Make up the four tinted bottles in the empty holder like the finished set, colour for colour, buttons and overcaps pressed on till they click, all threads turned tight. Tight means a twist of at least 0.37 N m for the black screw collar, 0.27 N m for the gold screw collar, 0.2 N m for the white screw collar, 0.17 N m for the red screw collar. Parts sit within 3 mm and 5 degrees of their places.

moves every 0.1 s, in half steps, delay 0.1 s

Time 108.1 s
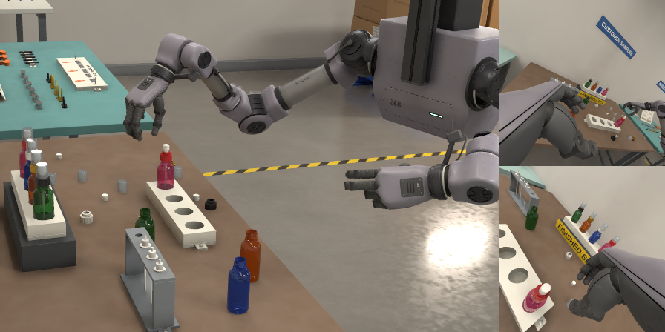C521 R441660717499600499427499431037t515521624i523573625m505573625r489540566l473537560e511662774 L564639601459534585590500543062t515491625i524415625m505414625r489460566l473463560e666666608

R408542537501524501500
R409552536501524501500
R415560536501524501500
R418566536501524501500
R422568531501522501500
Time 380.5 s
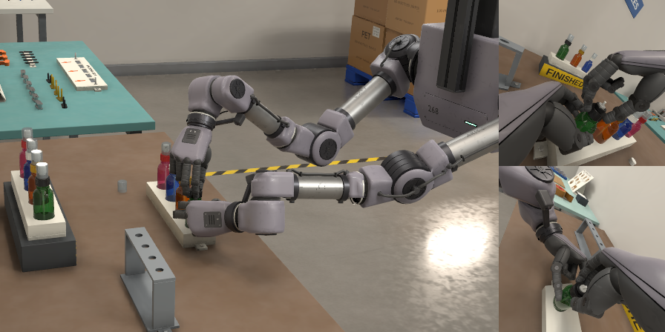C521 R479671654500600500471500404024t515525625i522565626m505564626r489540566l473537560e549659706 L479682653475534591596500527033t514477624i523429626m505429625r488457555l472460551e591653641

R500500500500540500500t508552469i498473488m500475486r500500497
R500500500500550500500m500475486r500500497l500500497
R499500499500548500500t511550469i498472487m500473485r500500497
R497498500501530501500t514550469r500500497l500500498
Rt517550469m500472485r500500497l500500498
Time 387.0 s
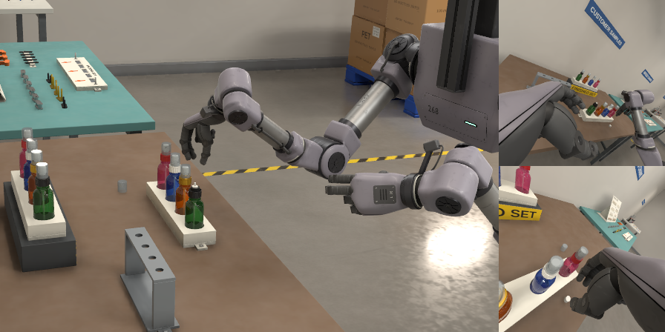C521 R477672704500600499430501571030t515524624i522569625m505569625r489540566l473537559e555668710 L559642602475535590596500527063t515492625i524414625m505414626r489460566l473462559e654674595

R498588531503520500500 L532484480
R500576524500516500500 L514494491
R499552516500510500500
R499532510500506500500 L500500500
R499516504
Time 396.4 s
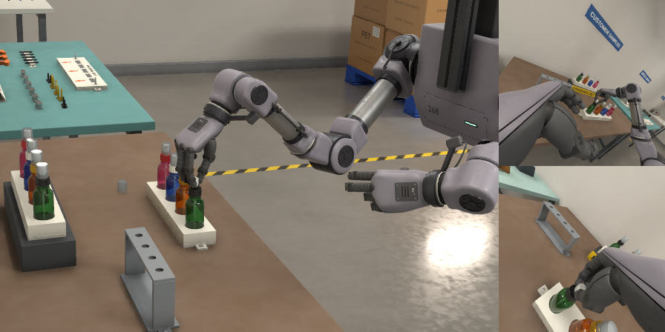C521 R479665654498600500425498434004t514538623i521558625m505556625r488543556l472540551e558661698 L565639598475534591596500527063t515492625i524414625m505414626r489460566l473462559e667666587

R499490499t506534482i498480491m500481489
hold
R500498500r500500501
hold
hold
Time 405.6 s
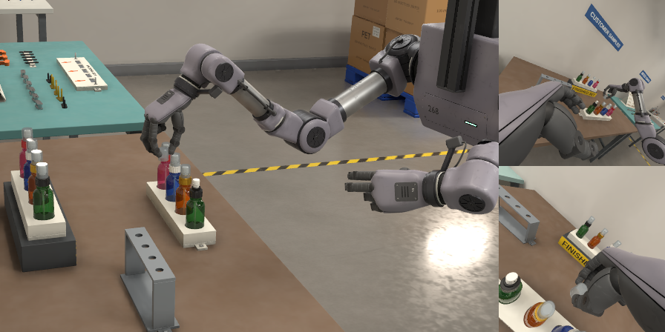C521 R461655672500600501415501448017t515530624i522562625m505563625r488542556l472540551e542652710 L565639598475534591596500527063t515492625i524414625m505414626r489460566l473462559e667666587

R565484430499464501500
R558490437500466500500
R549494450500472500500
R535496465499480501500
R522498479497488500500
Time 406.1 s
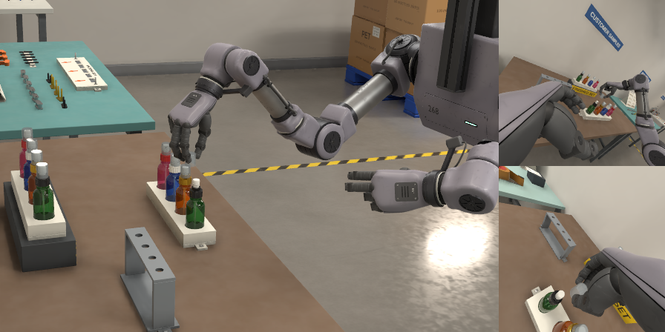C521 R477652656498600500434499425017t515530624i522562625m505563625r488542556l472540551e549652699 L565639598475534591596500527063t515492625i524414625m505414626r489460566l473462559e667666587

R510500490499494499500
hold
R500500500
hold
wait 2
R503504503499500501500
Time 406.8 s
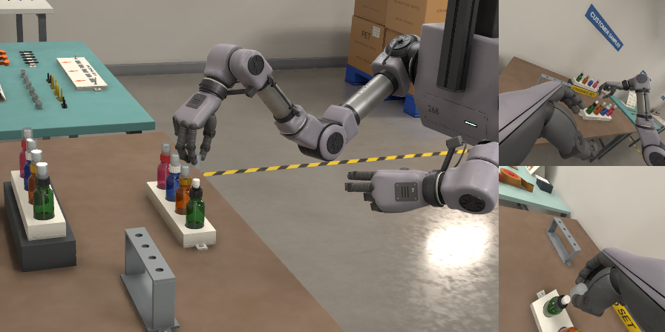C521 R479651654499600500438499422017t515530624i522562625m505563625r488542556l472540551e551653698 L565639598475534591596500527063t515492625i524414625m505414626r489460566l473462559e667666587

R506512505497500503500
R507526507489500509500
R509538508484500515500
R510544510484500515500
R507538507488500510500
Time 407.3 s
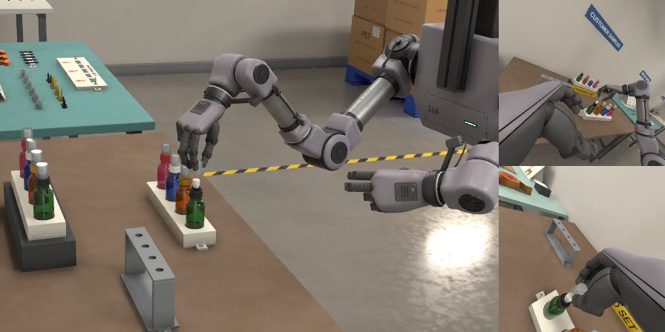C521 R480657655492599492438489422017t515530624i522562625m505563625r488542556l472540551e555661701 L565639598475534591596500527063t515492625i524414625m505414626r489460566l473462559e667666587

R502526504493500505500
R500516503
R499510501
R500506500
R498502496
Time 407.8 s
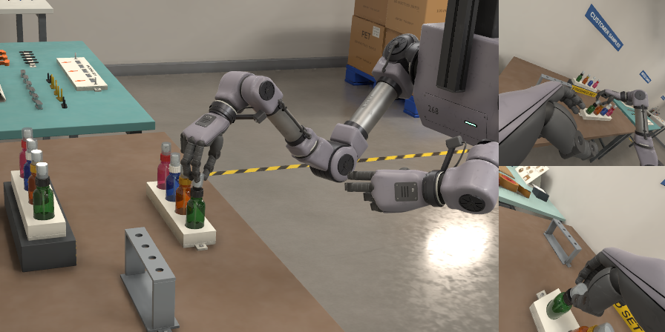C521 R481663656487598486439481423017t515530624i522562625m505563625r488542556l472540551e560668704 L565639598475534591596500527063t515492625i524414625m505414626r489460566l473462559e667666587

R495502493
R494502492506500497500
R494504495511500491500
R496504496516500485500
R497504497519500485500
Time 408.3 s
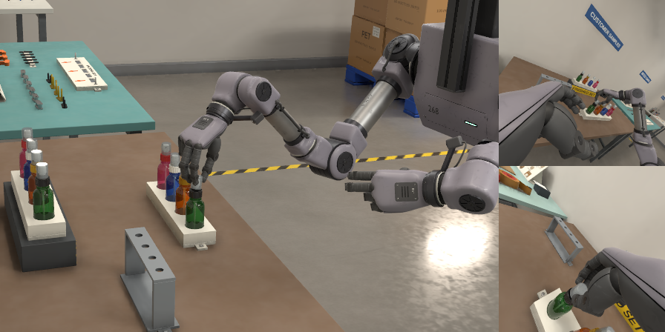C521 R480664654491599490438486422017t515530624i522562625m505563625r488542556l472540551e558666703 L565639598475534591596500527063t515492625i524414625m505414626r489460566l473462559e667666587

R498502496512500492500
hold
R501502501501500499500
hold
hold
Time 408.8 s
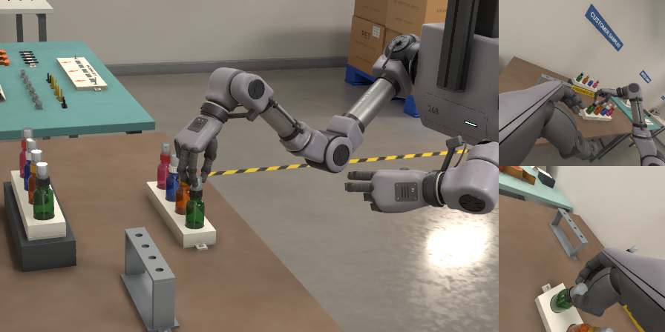C521 R480665654498600500438498422017t515530624i522562625m505563625r488542556l472540551e556661700 L565639598475534591596500527063t515492625i524414625m505414626r489460566l473462559e667666587

hold
Rt500510497i500495498m500495498r500501499
Rt500503499i500498499m500498499r500501500
R500500500t500499500i500501500m500501500r500499500
Rr500499501
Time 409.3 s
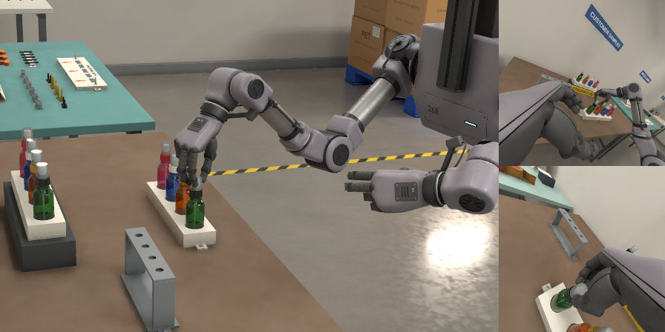C521 R480665654498600500438499422018t514530624i522562625m505563625r488543556l472540551e556661700 L565639598475534591596500527063t515492625i524414625m505414626r489460566l473462559e667666587

Ri500501500m500501500
Rt500499500i500501500m500501500
Rt500497500i500503500m500503500
Rt501494500i501507500m500506500r500499502l500499502
Rr500499505l500499504
Rt500497500r500498506l501498505
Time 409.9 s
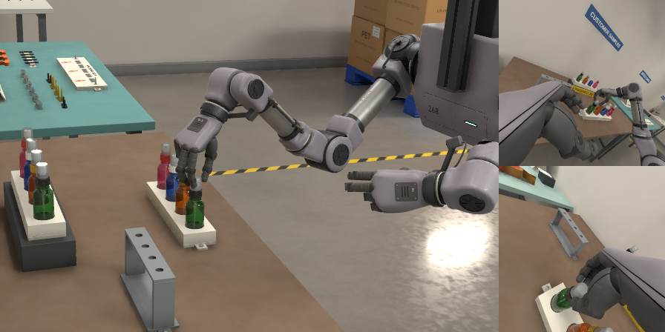C521 R480665654498600500438499422029t515524624i522569625m505569625r488541558l473539552e556661700 L565639598475534591596500527063t515492625i524414625m505414626r489460566l473462559e667666587

Ri500501500r500499506l500499505
R500498500r500500504l500499504
R500494500r500500503
R500474503
R503460508r500500501l500500501
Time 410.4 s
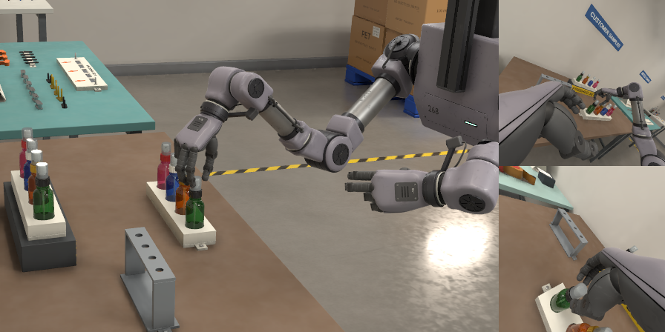C521 R480664654498600500438499422033t515522624i523571625m505571625r489540566l473537559e555660700 L565639598475534591596500527063t515492625i524414625m505414626r489460566l473462559e667666587

R505468524500500497500
R510488536501500496500
R507504528
R503514511
R504522501
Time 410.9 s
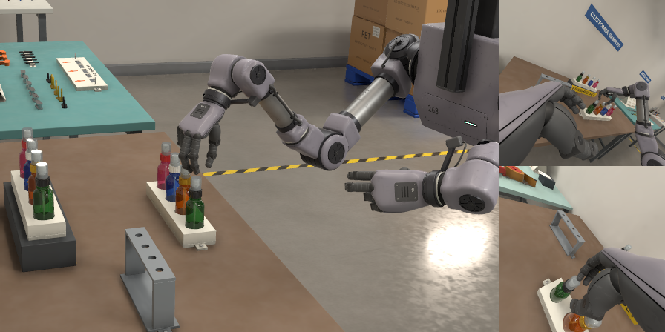C521 R481659660499600500438500422033t515522624i523571625m505571625r489540566l473537560e553660702 L565639598475534591596500527063t515492625i524414625m505414626r489460566l473462559e667666587

R504526501
R509534505
R512544508
R515552511i500503502
R517558511
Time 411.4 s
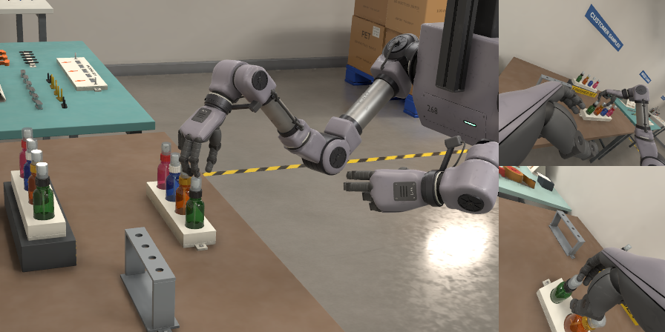C521 R481661660497600497438496422032t515522624i522569623m505571625r489540566l473537560e555664704 L564638598475534591596500527063t515492625i524414625m505414626r489460566l473462559e667666587

R517560511i500504503
R516556509
R513540507i500504504
R507522504i500505504
R503508500
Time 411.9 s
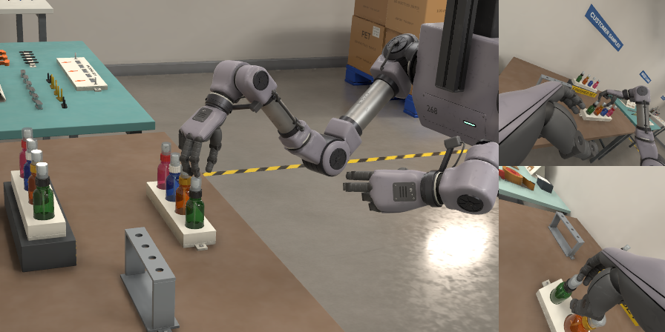C521 R481661661497600496438495422033t515522624i523570625m505571625r489540566l473537560e556665704 L564639598475534591596500527063t515492625i524414625m505414626r489460566l473462559e667666587

R498494496508500494500
R497488492
R495486487
R491492478i500498498
R486502468i500497498
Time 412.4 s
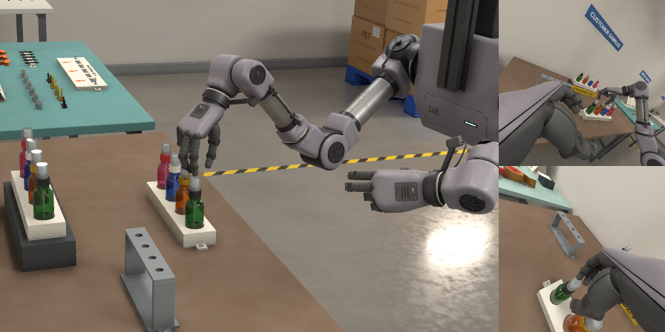C521 R481658659500600500438500422035t515522624i523574627m505571625r489540566l473537560e553660702 L565639598475534591596500527063t515492625i524414625m505414626r489460566l473462559e667666587

R491514475
R498526490t500501500i500496500m500498500
R500530500t500504500i500495500m500495500
R500526503i500495500
R500514500t500504500i499494500m500495500
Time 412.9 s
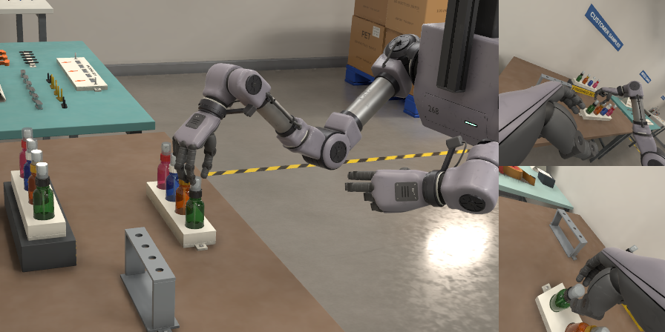C521 R479664655500600500438500422028t515525624i522567625m505568625r489540566l473537560e554659700 L565639598475534591596500527063t515492625i524414625m505414626r489460566l473462559e667666587

Rt500503500i500495500m500495500
R500502500t500503500i499494500m500495500
Rt500504500m500495500
Rt500501500i500498500m500499500
R500500500t501507499i500497499m500498499r500500499l500500499
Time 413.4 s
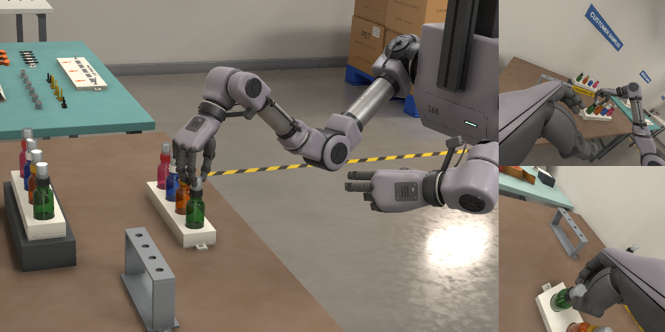C521 R479665655500600500438500422019t515527625i522561626m505562626r489540566l473537560e554660701 L565639598475534591596500527063t515492625i524414625m505414626r489460566l473462559e667666587

R500496500t501512497i500494498m500496498r500500497l500500497
R500490500t502515496i499493497m500494497
R500488500r500500497l500500497
R500490500t502515496i499491497m500492497r500500497l500500498
R500494500r500500497l500500498
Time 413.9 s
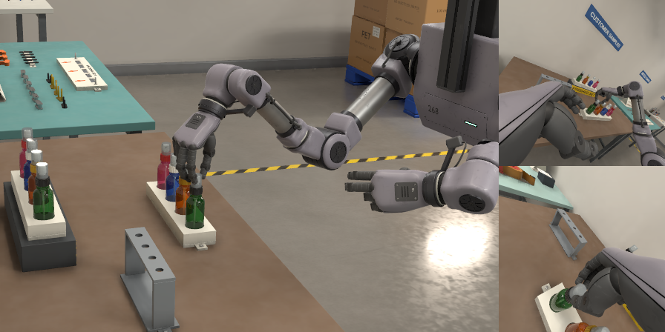C521 R479663655500600500438500422017t515529624i522561625m505561625r489540563l473537556e554659701 L565639598475534591596500527063t515492625i524414625m505414626r489460566l473462559e667666587

Rr500500497l500500498
hold
Rm500493498r500501497l500501498
hold
hold
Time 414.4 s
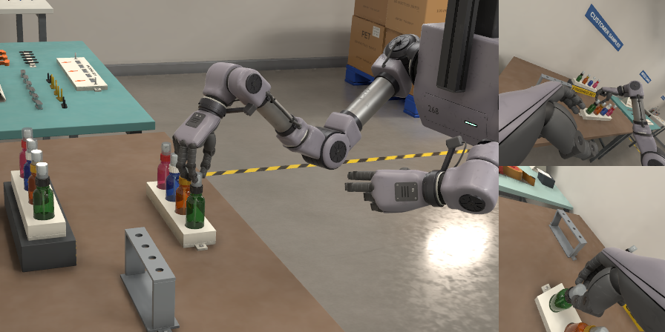C521 R479662655500600500438500422017t515529624i522561625m505561625r488541558l473538553e554659700 L565639598475534591596500527063t515492625i524414625m505414626r489460566l473462559e667666587

R500506500m500493497r500501499l500501498
R500512500
R500512500
R500508500t501512497i500494498m500495498r500501499l500501500
R500504500t500504499i500498499m500498499r500500499l500500501
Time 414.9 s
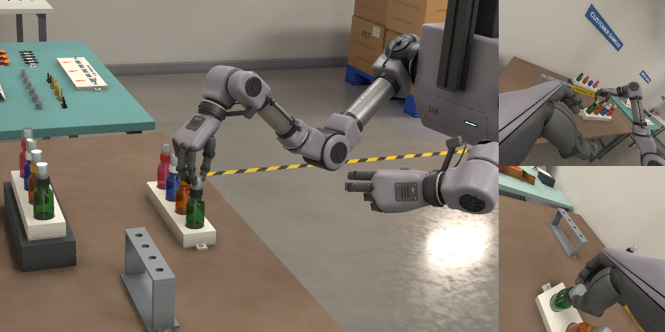C521 R479664655500600500438500422017t515529624i522561625m505561625r488542557l472539551e554660701 L565639598475534591596500527063t515492625i524414625m505414626r489460566l473462559e667666587

Rt500499500i500501500m500501500r500499500
R500502500r500499501
Rt500499500i500501500m500501500
Ri500501500m500501500
Rt500497500i500503500m500503500
Rt500494500i501507500m500509500r500500503l500499502
Rt500496500m500507500r500499505l500499504
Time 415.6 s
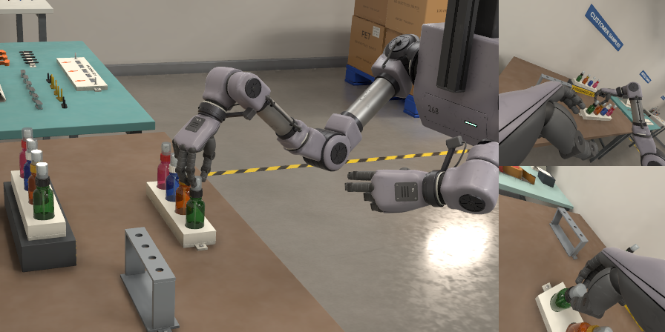C521 R479665655500600500438500422024t514525624i522564625m505564626r488541557l473539552e554660701 L565639598475534591596500527063t515492625i524414625m505414626r489460566l473462559e667666587

Rt501499500r500499506l500499505
Rt501502500r500499505l500499505
Rr500500504
Rt500501500l500500502
hold
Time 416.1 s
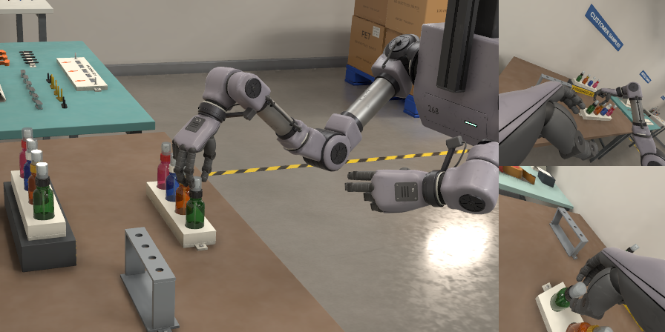C521 R479665655500600500438500422031t515524624i523570625m505571626r489540565l473537559e554660701 L565639598475534591596500527063t515492625i524414625m505414626r489460566l473462559e667666587

R500498500
R500488500
R503476503
R512464511
R522456523
R537460540
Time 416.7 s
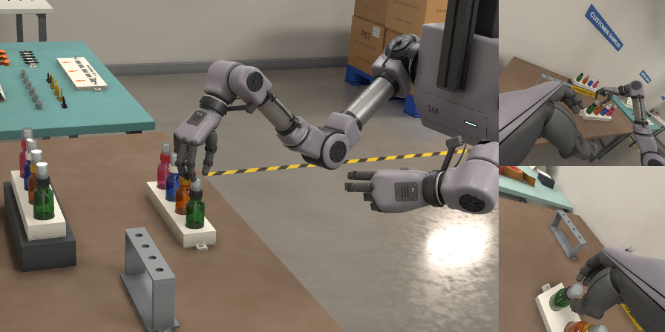C521 R480660656500600500438500422031t515524624i523570625m505571626r489540566l473538559e554659700 L565639598475534591596500527063t515492625i524414625m505414626r489460566l473462559e667666587

R547472552
R541484547
R528492531
R513498515
hold
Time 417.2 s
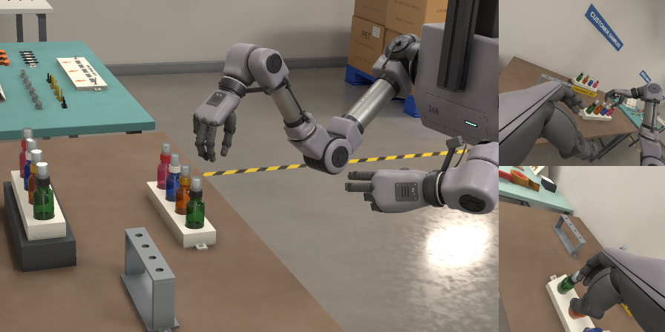C521 R490653667499600500437499422031t515524624i523570625m505571626r489540566l473538559e556663703 L565639598475534591596500527063t515492625i524414625m505414626r489460566l473462559e667666587

hold
hold
hold
hold
hold
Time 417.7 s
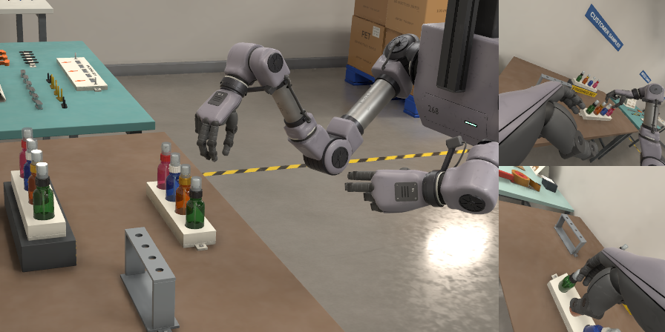C521 R490653667500600500438500422031t515524624i523570625m505571626r489540566l473538559e556663703 L565639598475534591596500527063t515492625i524414625m505414626r489460566l473462559e667666587

hold
hold
hold
hold
hold
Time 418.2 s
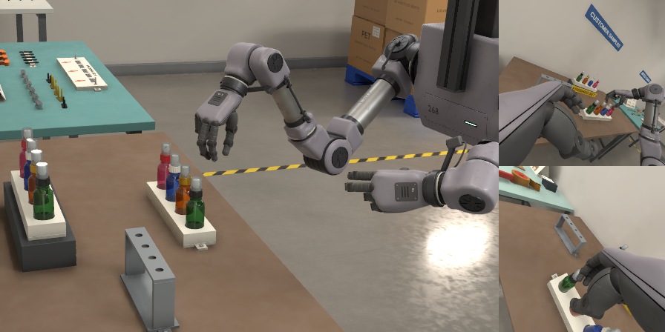C521 R490653667500600500438500422031t515524624i523570625m505571626r489540566l473538559e556663703 L565639598475534591596500527063t515492625i524414625m505414626r489460566l473462559e667666587

done
